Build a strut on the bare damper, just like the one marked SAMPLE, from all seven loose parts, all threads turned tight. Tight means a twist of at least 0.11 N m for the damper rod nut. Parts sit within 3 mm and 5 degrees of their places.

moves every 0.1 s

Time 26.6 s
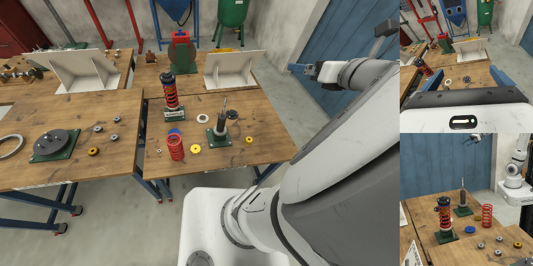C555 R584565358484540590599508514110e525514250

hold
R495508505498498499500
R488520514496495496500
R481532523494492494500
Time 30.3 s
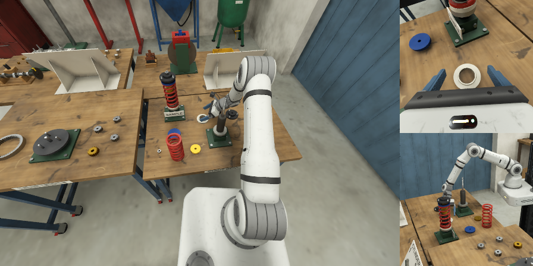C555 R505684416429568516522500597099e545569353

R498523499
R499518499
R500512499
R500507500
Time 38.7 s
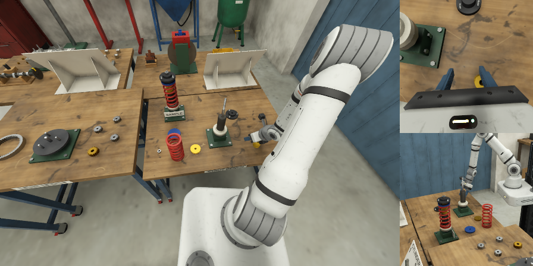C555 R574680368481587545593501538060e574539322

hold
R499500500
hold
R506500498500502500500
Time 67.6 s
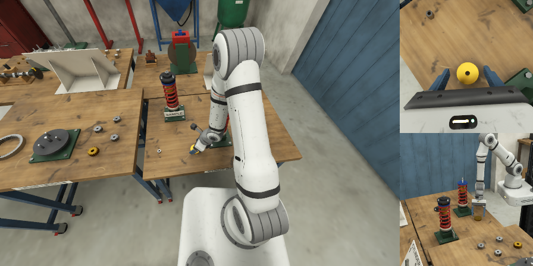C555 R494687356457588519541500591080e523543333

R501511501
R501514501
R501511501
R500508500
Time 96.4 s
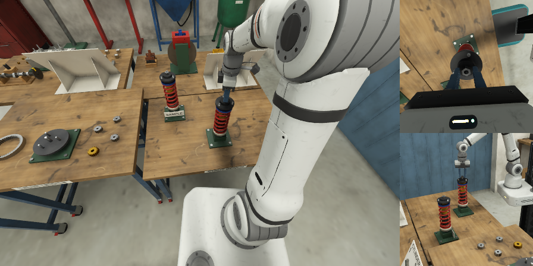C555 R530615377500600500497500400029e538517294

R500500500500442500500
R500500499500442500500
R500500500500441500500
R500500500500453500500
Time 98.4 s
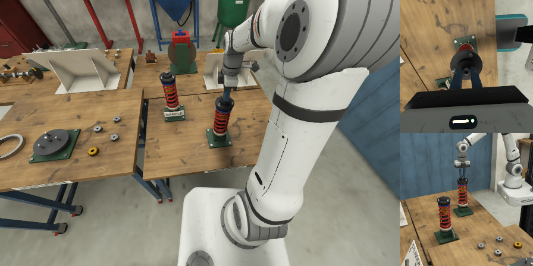C555 R530615377500600500490500400018e538517294

R500500500500558500500
R500500499500558500500
R500500499500558500500
R500500499500559500500
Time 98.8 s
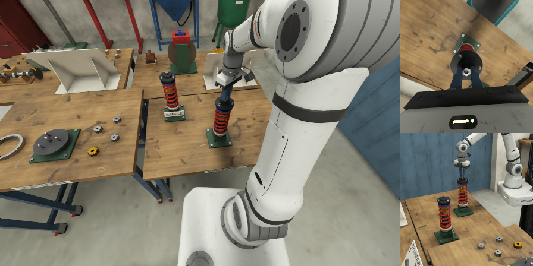C555 R530615377500600500422500438018e538517294

R500500499500559500500
R500500499500559500500
R500500499500558500500
R500500499500558500500
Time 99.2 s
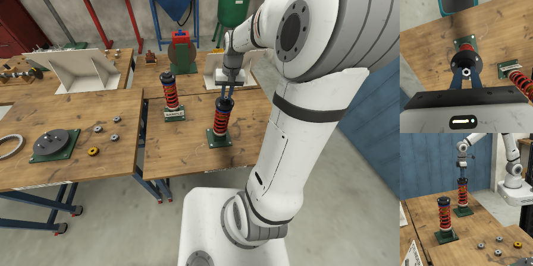C555 R530615377500600500401500513018e538517294

R500500499500558500500
R500500499500559500500
R499500499500559500500
R499500499500558500500
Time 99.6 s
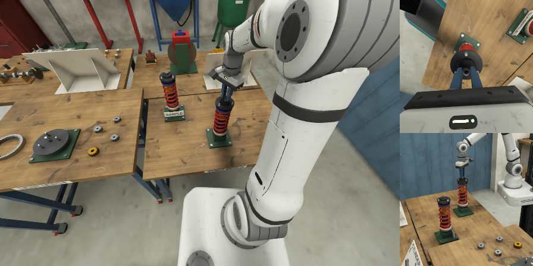C555 R530616377500600500441500581018e538517294

R499500499500558500500
R499500499500558500500
R499500499500559500500
R499500499500559500500
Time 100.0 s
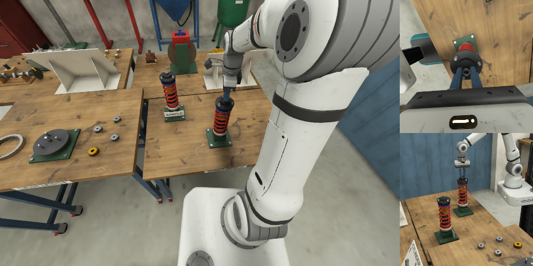C555 R530616377500600500518500598018e538517294

R499500500500558500500
R499500500500558500500
R499500500501558500500
R499500500501547500500
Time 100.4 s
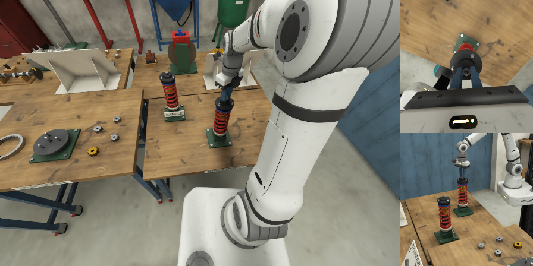C555 R530616377500600500583500556018e538517294

R499500500500525500500
R499500500500508500500
hold
hold
R499500500500499500511
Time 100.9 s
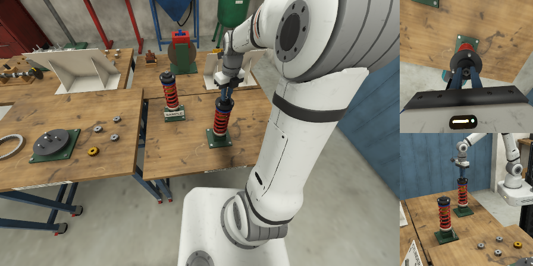C555 R530616377500600500589500545018e538517294

hold
hold
R500500500
R501500500500496500500
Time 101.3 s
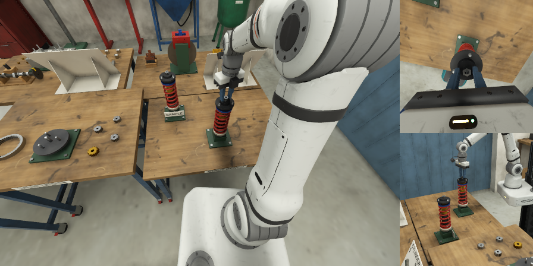C555 R530616377500600500589500545029e538517294

R501500500500478500500
R500500500500457500500
R500500500500444500500
R500500500500442500500
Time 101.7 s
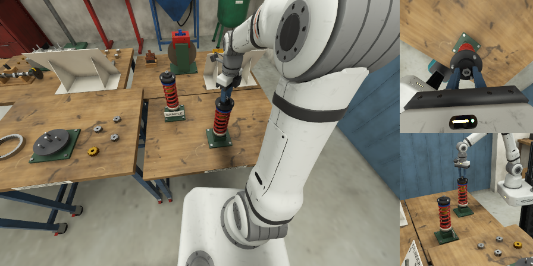C555 R530616377500600500558500582029e538517294

R500499500500442500500
R500499500500442500500
R500500500500441500500
R500500500499441500500
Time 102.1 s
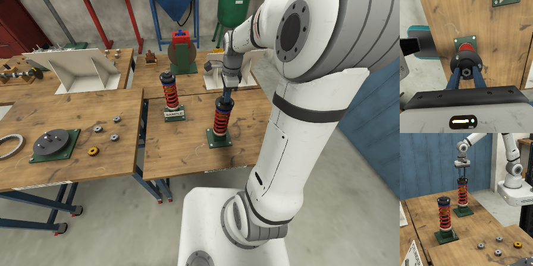C555 R530616377500600500481500598029e538517294

R500500500499442500500
R500500500500442500500
R500500499500442500500
R500500499500441500500
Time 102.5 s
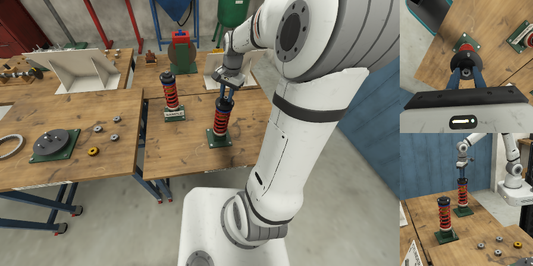C555 R530616377500600500416500555029e538517294

R500500500500441500500
R500500500500442500500
R500499500500442500500
R500499500500442499500
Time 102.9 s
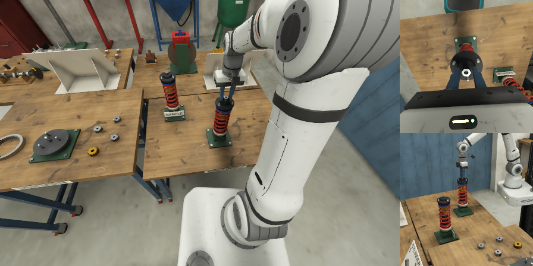C555 R530616377500600500403500477029e538517294

R500500500500441499500
R500500500500441500500
R500500500499442500500
R500500500500442500500
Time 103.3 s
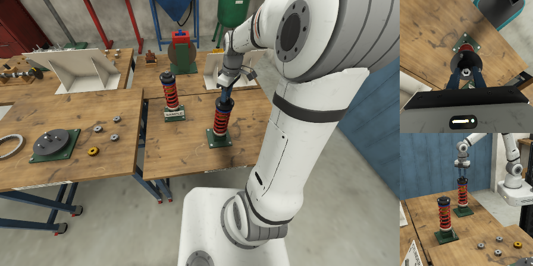C555 R530616377500600500449500414029e538517294

R500500500500442500500
R500500499500441500500
R500499500500441500500
R500500500500442500500
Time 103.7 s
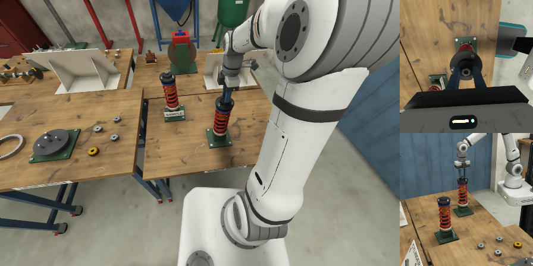C555 R530616377500600500527500404029e538517294

R500500500500442500500
R500500500500445500500
R500500500500464500500
R500500500500485500500
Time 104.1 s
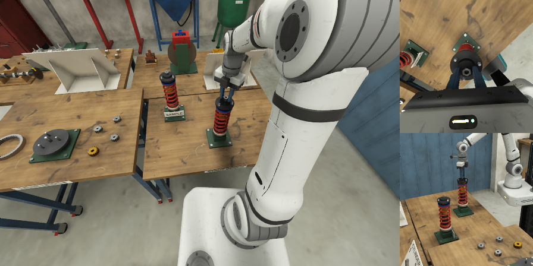C555 R530616377500600500583500444029e538517294

hold
R500499500500500500471
hold
hold
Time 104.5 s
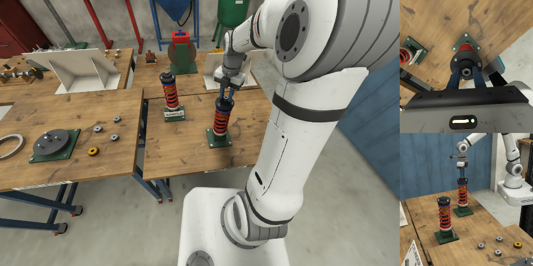C555 R530616377500600500584500446025e538517294

hold
hold
hold
R500500500500504500500
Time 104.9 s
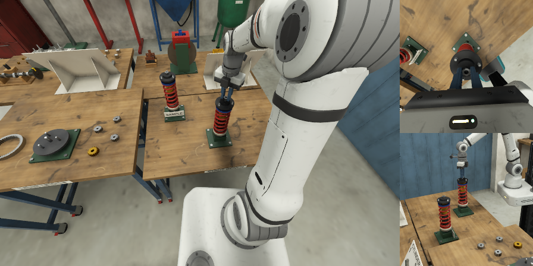C555 R530616377500600500584500445018e538517294

R500500500500522500500
R500500500500543500500
R500500500500556500500
R500500500500558500500
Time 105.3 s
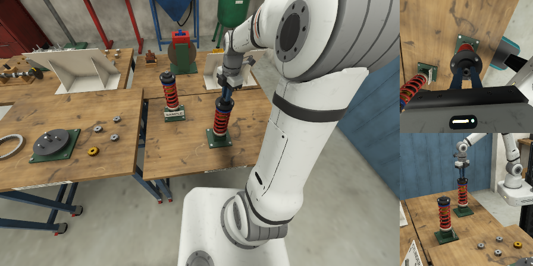C555 R530616377500600500540500408018e538517294

R500500500500558500500
R500500500500558500500
R500500500500559500500
R500500500500559500500
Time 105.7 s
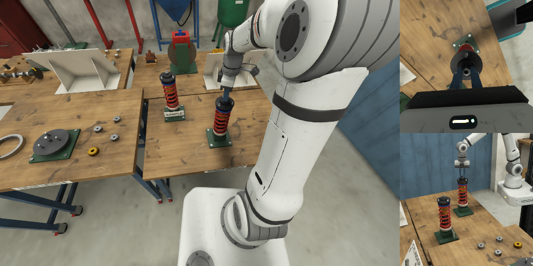C555 R530616377500600500461500408018e538517294

R500500499500558500500
R500500499500558500500
R500500499500558500500
R500500499500559500500
